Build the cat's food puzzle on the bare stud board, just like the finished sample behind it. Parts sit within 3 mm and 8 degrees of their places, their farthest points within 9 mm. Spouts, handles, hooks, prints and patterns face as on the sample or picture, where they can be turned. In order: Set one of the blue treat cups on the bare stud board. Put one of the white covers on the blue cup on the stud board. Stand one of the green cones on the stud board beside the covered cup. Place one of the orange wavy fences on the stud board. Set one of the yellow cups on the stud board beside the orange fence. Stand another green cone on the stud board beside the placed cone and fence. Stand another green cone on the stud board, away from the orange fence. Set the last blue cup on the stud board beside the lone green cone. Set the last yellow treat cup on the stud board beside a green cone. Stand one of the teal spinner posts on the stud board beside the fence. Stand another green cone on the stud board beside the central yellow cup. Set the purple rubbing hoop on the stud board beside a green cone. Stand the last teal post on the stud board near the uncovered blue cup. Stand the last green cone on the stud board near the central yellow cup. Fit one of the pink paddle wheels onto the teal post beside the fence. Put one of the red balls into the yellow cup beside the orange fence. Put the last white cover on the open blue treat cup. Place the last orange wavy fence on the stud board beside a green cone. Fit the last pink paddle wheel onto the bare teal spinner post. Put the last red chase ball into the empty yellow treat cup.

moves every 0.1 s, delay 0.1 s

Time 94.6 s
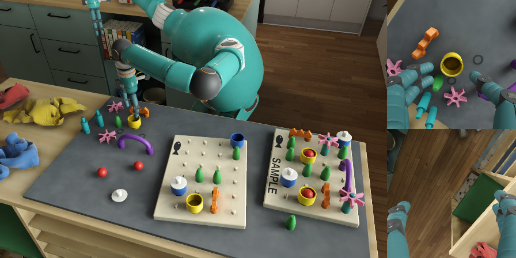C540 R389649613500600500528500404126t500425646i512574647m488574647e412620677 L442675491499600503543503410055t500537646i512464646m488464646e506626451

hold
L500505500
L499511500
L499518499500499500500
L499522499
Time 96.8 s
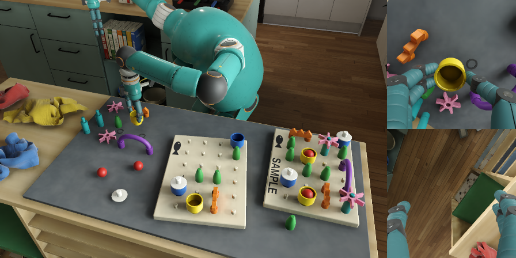C540 R388649613500600500528499404126t500425646i512574647m488574647e412620677 L448677485498600502544503410037t500527644i512473646m488473646e515627449

L537491466
L539494465
L539495465
L539495464
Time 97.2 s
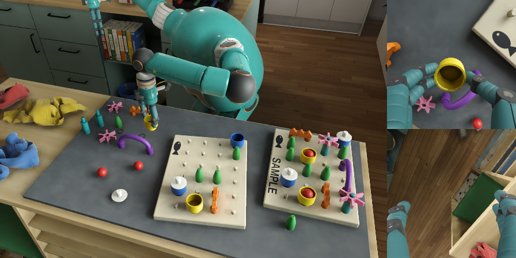C540 R389649613500600500528499404126t500425646i512574647m488574647e412620677 L464674470498600503544503410037t500527644i512473646m488473646e536626447

L538495464
L538495464
L539495464499500500500
L539495464
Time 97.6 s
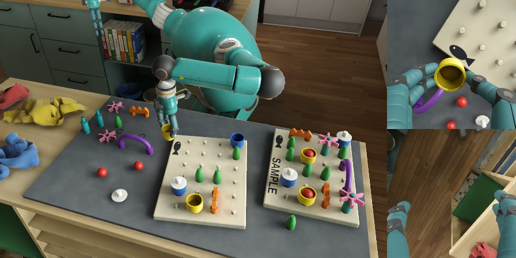C540 R389649613500600500528499404126t500425646i512574647m488574647e412620677 L481672455498600502544503410037t500527644i512473646m488473646e556624451

L539495464
L538496465
L535499468
L531504472
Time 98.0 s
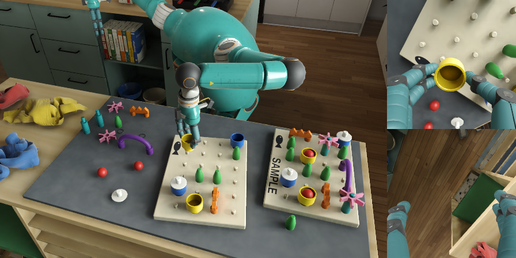C540 R389649613500600500528499404126t500425646i512574647m488574647e412620677 L497671440498600502544503410037t500527644i512473646m488473646e570621458

L522511480e514501508
L513515488
L506512494
L502508498
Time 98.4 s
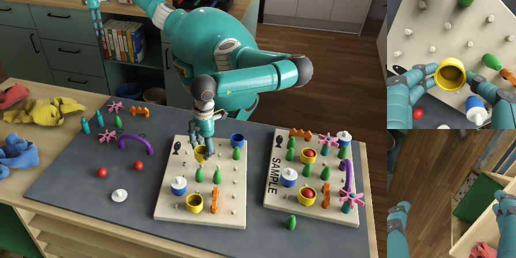C540 R389649613500600500528499404126t500425646i512574647m488574647e412620677 L503676433498600502544502410037t500527644i512473646m488473646e574621460

L500504500
hold
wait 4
L499500500
hold
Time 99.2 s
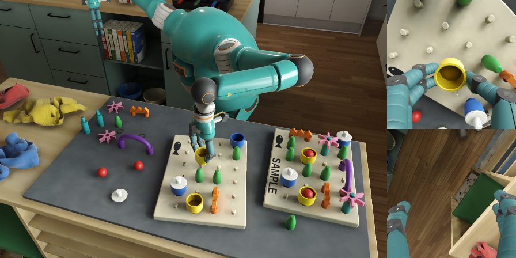C540 R389649613500600500528500404126t500425646i512574647m488574647e412620677 L503677433498600502544502410037t500527644i512473646m488473646e574621460

hold
hold
L499503499502500500500
L498505498504500500500
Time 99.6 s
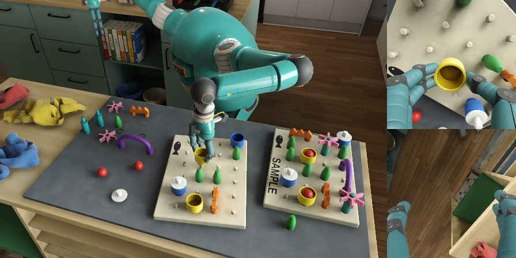C540 R389649613500600500528500404126t500425646i512574647m488574647e412620677 L503677433498600503544503410037t500527644i512473646m488473646e573622460

L498506498
L499507499
L500509500
L501511500
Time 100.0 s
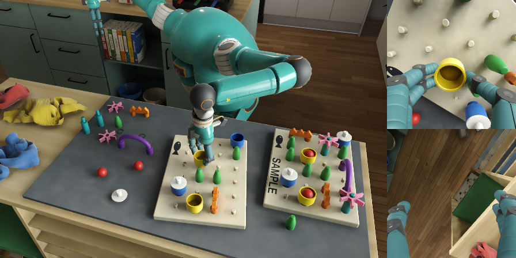C540 R389649613500600500528500404126t500425646i512574647m488574647e412620677 L502680433498600505544505410037t500527644i512473646m488473646e572622459

L500514500
L500517500
L500515500
hold
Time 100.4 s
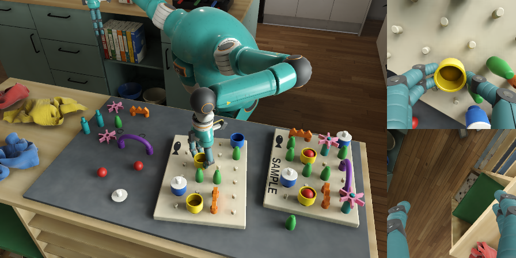C540 R389649613500600499528499404126t500425646i512574647m488574647e412620677 L502683433498600505544505410037t500527644i512473646m488473646e572622459

hold
hold
L500505500t500485496i500512498m500512498
L500499500t500501500i500501500m500501500
L500499500t500501500i500499500m500499500
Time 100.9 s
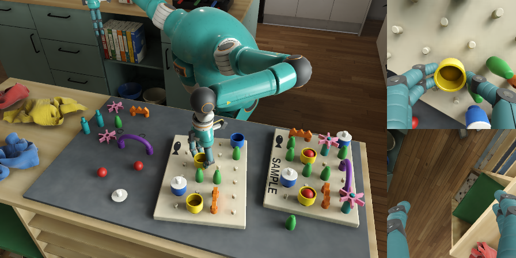C540 R389650613500600500528500404126t500425646i512574647m488574647e412620677 L502682433498600505544505410039t500528644i512472646m488472646e572622459

Lt500502500i500498500m500498500
Lt500503500i500497500m500497500
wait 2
Lt500502500
L500498501t500502501i500499500m500499500
L498492501t500502501
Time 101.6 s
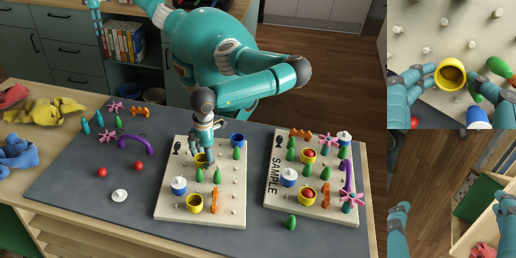C540 R389649613500600500528500404126t500425646i512574647m488574647e412620677 L502682433498600505544505410047t500532644i512468646m488469646e572622459

L496485502i500499500m500499500
L488480505
L478478510t500496500i500504500m500504500
L466482516t500495500i500505500
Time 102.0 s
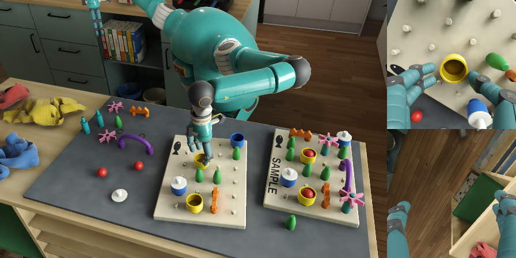C540 R389649613500600500528500404126t500425646i512574647m488574647e412620677 L499675434498600505544505410049t500534645i512468646m488468646e569622457

L457488520t500495500i500505500m500504500
L452493523t500495500i500505500m500504500
L449496524t500495500i500505500m500504500e454504484
L449497524m500504500e452503487
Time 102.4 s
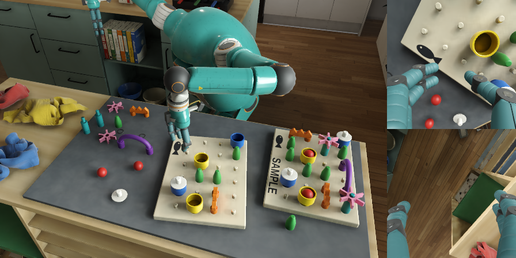C540 R389649613500600500528500404126t500425646i512574647m488574647e412620677 L480670443499600505544505410037t500527645i512474646m488473646e552625450

L449496524t500494498i500505499m500504499e452501491
L449497524t500499500i500501500m500502500
L449497524
L449497524t500502501m500500501
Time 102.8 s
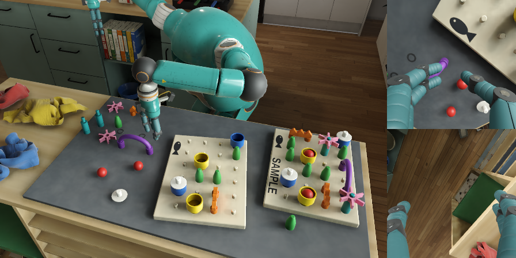C540 R389649613500600500528500404126t500425646i512574647m488574647e412620677 L458669454499600505544505410029t500523645i512478646m488477646e530625447

L449497524
L450497524499500501500
L450496524e451497514
L450496524e449494519
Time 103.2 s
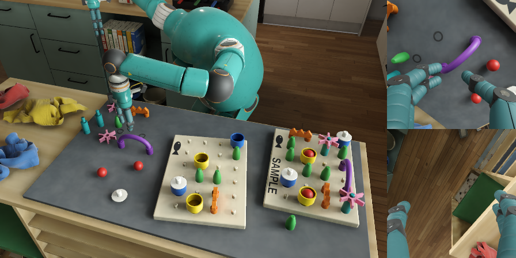C540 R389649613500600500528500404126t500425646i512574647m488574647e412620677 L437667465499600505544505410031t500524645i512477646m488477647e507626451

L449496524
L449497524
L450498524
L453499522499500501500
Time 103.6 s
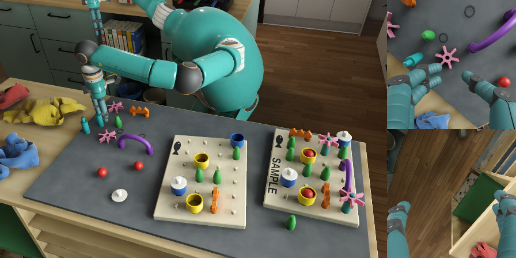C540 R389649613500600500528500404126t500425646i512574647m488574647e412620677 L417666474499600505544505410031t500524645i512477646m488477647e490625459

L457501520
L467508516
L478515511
L489515504
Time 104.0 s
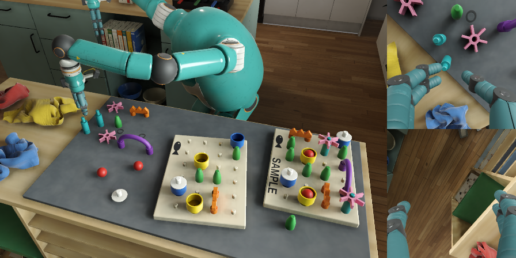C540 R388649613500600500528500404126t500425646i512574647m488574647e412620677 L399667483499600504544505410031t500524645i512477646m488477647e473626473

L496511501
L499506500
hold
hold
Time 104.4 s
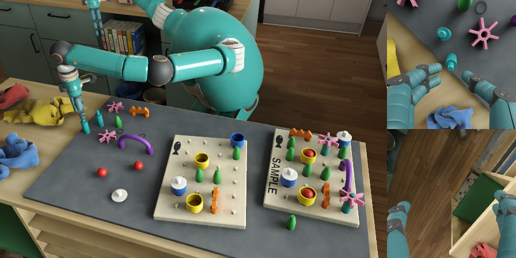C540 R389649613500600500528500404126t500425646i512574647m488574647e412620677 L396672484498600504544505410031t500524645i512477646m488477647e471628475

hold
L501506501e501498498
L501513502499501500500e501503497
L501519501e502510495
L500524501e501513495
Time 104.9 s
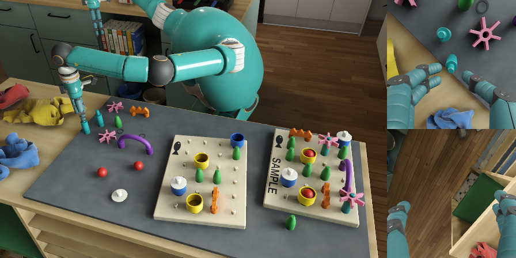C540 R389649613500600500528499404126t500425646i512574647m488574647e412620677 L396675484498600503543504410031t500524645i512477646m488477647e471630474

L500523500e501510496
L500518500t500496500i500504500m500504500
L501513499t500488500i500511500m500512500
L500507500t500491500i500508500m500509500
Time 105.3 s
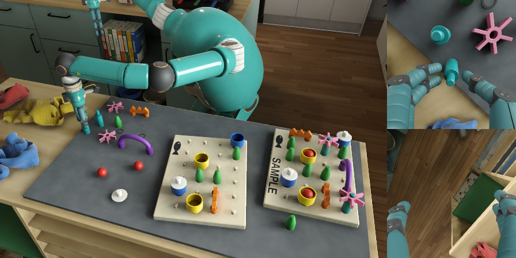C540 R389649613500600500528500404126t500425646i512574647m488574647e412620677 L397684485498600503543504410027t500522645i512479646m488479647e472634473

L500503500t500493497i500506498m500506498
Lt500484492i500512495m500513494
Lt500474486i500520491m500520491
Lt500474486i500520491m500521491
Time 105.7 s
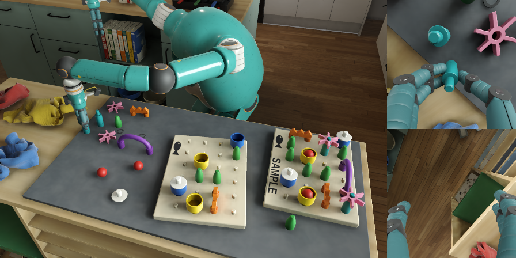C540 R389649613500600500528500404126t500425646i512574647m488574647e412620677 L397685485498600503543504410014t500516644i512485646m488484646e472634472

Lm500521491
Lt500475487
L500499500i500520491
L501493499
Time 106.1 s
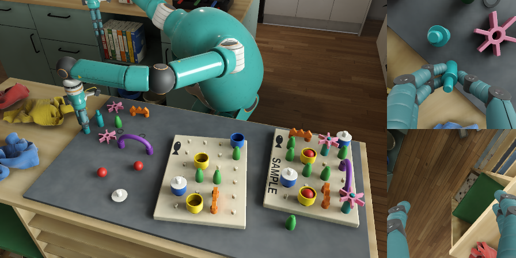C540 R389649613500600500528500404126t500425646i512574647m488574647e412620677 L397685485498600504543504410013t500515644i512485646m488485646e472634472

L502485498
L506477495500499500500
L512473491500498500500
L523473484500497500500
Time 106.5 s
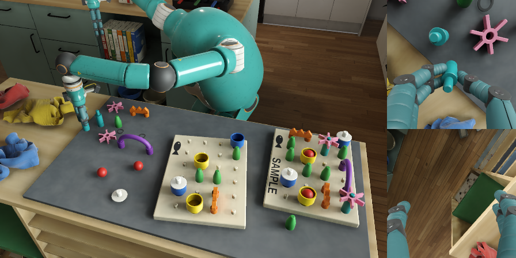C540 R389649613500600500528500404126t500425646i512574647m488574647e412620677 L398678483498600503544504410013t500515644i512485646m488485646e474630471

L532476477501496500500
L538483472501496500500e536489473
L541490469500495499500
L542493469500495499500
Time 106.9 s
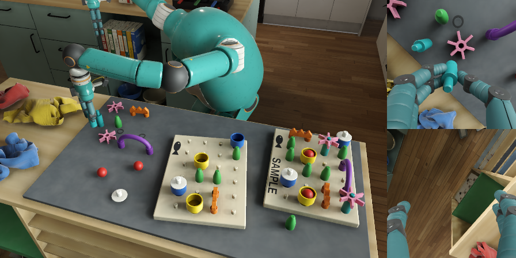C540 R389649613500600500528499404126t500425646i512574647m488574647e412620677 L413669472497600504549504413013t500515644i512485646m488485646e489626459

L543496469500495499500
L543496468500495500500
L543496468500495500500
L543496469501495499500e543495488
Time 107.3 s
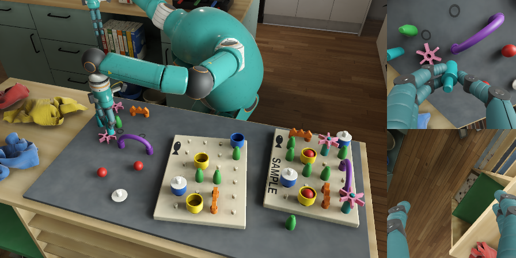C540 R389649613500600500528499404126t500425646i512574647m488574647e412620677 L431667459497600503556504417013t500515644i512485646m488485646e508626450

L543496469501495499500
L543495469500495500500
L543496468500495500500
L542496468500495499500
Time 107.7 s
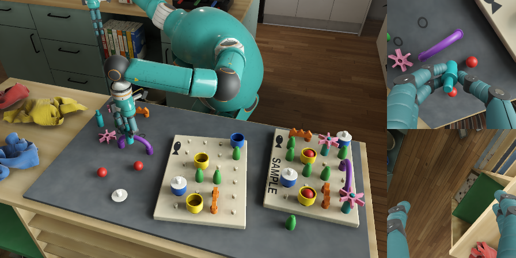C540 R389649613500600500528499404126t500425646i512574647m488574647e412620677 L450666445497600503562505421013t500515644i512485646m488485646e527625447

L542496469500495499500
L543496469500495500500
L543496468500495500500
L543496468500495500500
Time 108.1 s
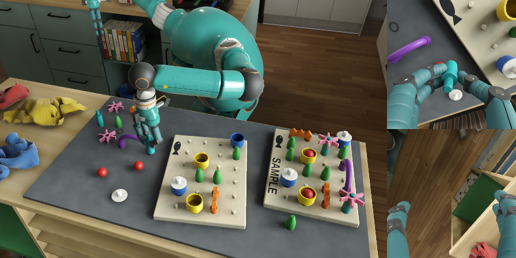C540 R388649613500600500528499404126t500425646i512574647m488574647e412620677 L466664433497600503567505426013t500515644i512485646m488485646e538625447

L543496469500495500500
L543496469500495499500
L543496469499495499500
L543496468499495500500
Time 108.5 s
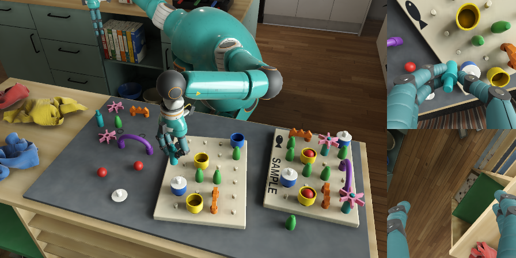C540 R389649613500600500528499404126t500425646i512574647m488574647e412620677 L486662417497600503573505432013t500515644i512485646m488485646e553624450

L543495468500495500500
L543496469500495500500
L542498469499495500500
L542503469499495499500
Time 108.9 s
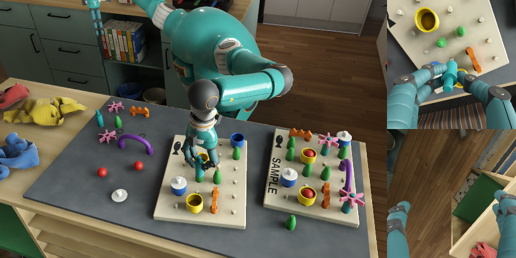C540 R389649613500600500528499404126t500425646i512574647m488574647e412620677 L505661404496600503578505437013t500515644i512485646m488485646e559624452

L541508470500495499500
L535517475500496500500
L527524480499497500500
L517525488499498499500
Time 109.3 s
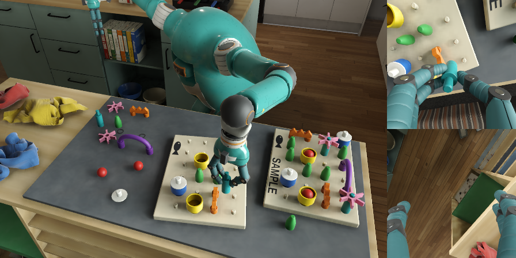C540 R389649613500600500528499404126t500425646i512574647m488574647e412620677 L519665393496600503581505442013t500515644i512485646m488485646e560624453

L508522494
L503516498
L501509499
L500504500
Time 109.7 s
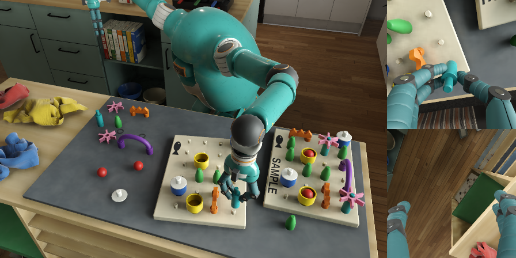C540 R389649613500600500528499404126t500425646i512574647m488574647e412620677 L524674389497600502582504444013t500515644i512485646m488485646e562625453

hold
L500500500500499500500
hold
hold
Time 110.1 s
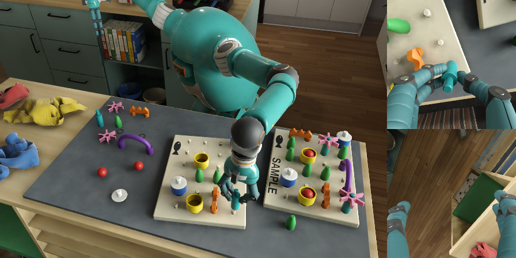C540 R389649613500600500528500404126t500425646i512574647m488574647e412620677 L524675389496600502583504444013t500515644i512485646m488485646e562625453

L499501499500500501500
L498502498
L498503498500500501500t500476488i500521491m500522490
L498503498
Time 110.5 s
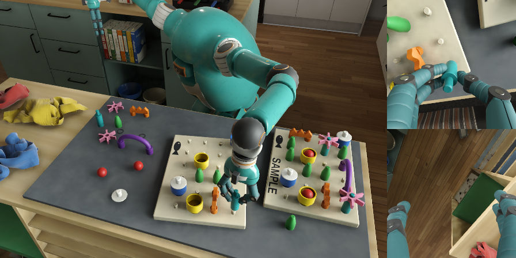C540 R389649613500600500528500404126t500425646i512574647m488574647e412620677 L524676388495600502583505444013t500515644i512485646m488485646e562626453

L499505499500500501500
L499506499
L500508500
L500511500
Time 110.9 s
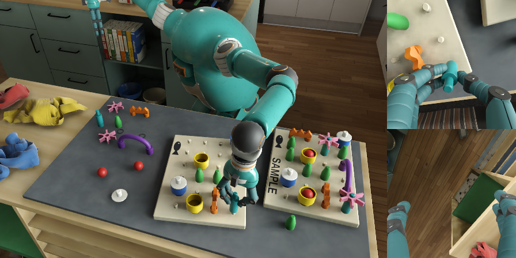C540 R389649613500600500528500404126t500425646i512574647m488574647e412620677 L523678388494600503583506444013t500515644i512485646m488485646e562626453

L501513500
L500516500
L500514500
hold
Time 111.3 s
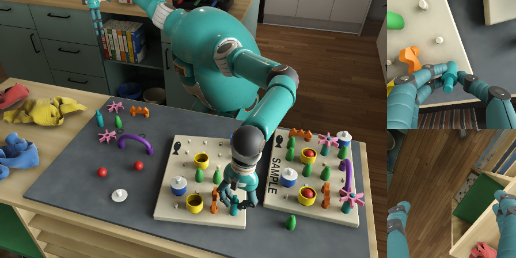C540 R389649613500600499528499404126t500425646i512574647m488574647e412620677 L524681388494600502583506444013t500515644i512486645m488485646e562626453

Lt500475486i500520491m500521491
hold
L500508500t500481491i500515494m500516494
L500504500t500493498i500505499m500506499
L500500500t500501500i500499500m500499500
L500499500t500502500i500498500m500498500
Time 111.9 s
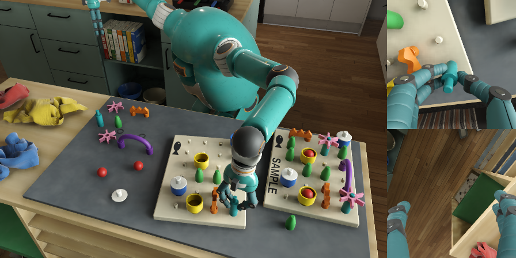C540 R389650613500600500528499404126t500425646i512574647m488574647e412620677 L523681388494600502583506444014t500516644i512485646m488484646e562626453

Lt500503500i500497500m500497500
hold
Li500498500m500498500
hold
Lt500501500i500498500m500499500
L500498500t500502500i500498500m500498500
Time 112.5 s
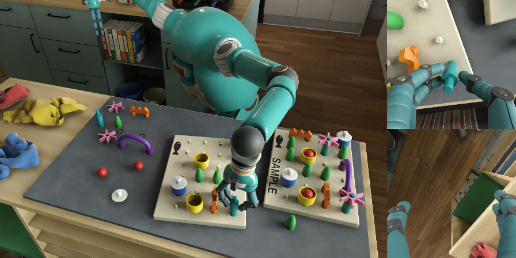C540 R389649613500600500528500404126t500425646i512574647m488574647e412620677 L523681388494600502583506444021t500519644i512481646m488480646e562626453

L500493500t500503501i500498501
L500486500t500505501i500496501m500496500
L499477500
L501470500i500497500
